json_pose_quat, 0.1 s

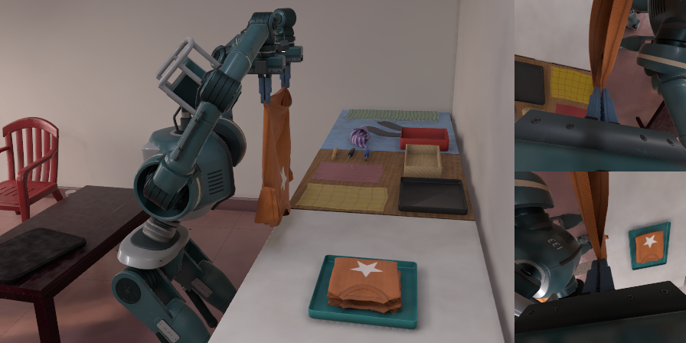R 261 33 475, 0 0 -100, 100 1 0, 3. L 262 291 474, 0 -1 -100, -100 1 0, 3. Base. Camera 668 -1529 781, -26 92 -31, 97 26 -3
{"right": {"position": [0.261, 0.033, 0.475], "rotation": [0.002, 0.703, 0.711, -0.002], "gripper": 0.003}, "left": {"position": [0.262, 0.291, 0.474], "rotation": [0.001, 0.704, -0.710, 0.004], "gripper": 0.003}, "base": [0.000, 0.000, 0.000]}

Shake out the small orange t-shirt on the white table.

{"right": {"rotation": [0.001, 0.703, 0.711, -0.002], "gripper": 0.002}, "left": {"rotation": [0.002, 0.704, -0.710, 0.003], "gripper": 0.001}}
